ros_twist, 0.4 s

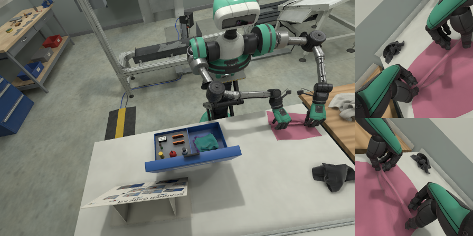R 473 208 883, 9 1 -100, 95 29 9, 27, tips 8 2 125, 20 42 122, 5 46 123, -13 47 122, -28 49 109. L 480 365 874, 0 -1 -100, -93 36 0, 0, tips 16 -41 123, 21 -55 125, 4 -55 124, -12 -51 122, -28 -53 109. Base. Camera 974 -364 1781, -62 -4 -78, 12 98 -14

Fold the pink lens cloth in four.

right_twist: {linear: {x: 0.000, y: 0.000, z: 0.000}, angular: {x: 0.00, y: 0.00, z: 0.00}}
right_gripper: {position: 0.037}
right_thumb: {thumb_x: 0.000, thumb_y: -0.019, thumb_z: -0.002}
right_index: {index_x: 0.000, index_y: 0.000, index_z: 0.000}
right_middle: {middle_x: 0.000, middle_y: 0.000, middle_z: 0.000}
right_ring: {ring_x: 0.000, ring_y: 0.000, ring_z: 0.000}
right_little: {little_x: 0.000, little_y: 0.000, little_z: 0.000}
left_twist: {linear: {x: 0.000, y: 0.000, z: 0.000}, angular: {x: 0.00, y: 0.00, z: 0.00}}
left_gripper: {position: 0.000}
left_thumb: {thumb_x: 0.000, thumb_y: 0.000, thumb_z: 0.000}
left_index: {index_x: 0.000, index_y: 0.000, index_z: 0.000}
left_middle: {middle_x: 0.000, middle_y: 0.000, middle_z: 0.000}
left_ring: {ring_x: 0.000, ring_y: 0.000, ring_z: 0.000}
left_little: {little_x: 0.000, little_y: 0.000, little_z: 0.000}
cmd_vel: {linear: {x: 0.000, y: 0.000}, angular: {z: 0.000}}
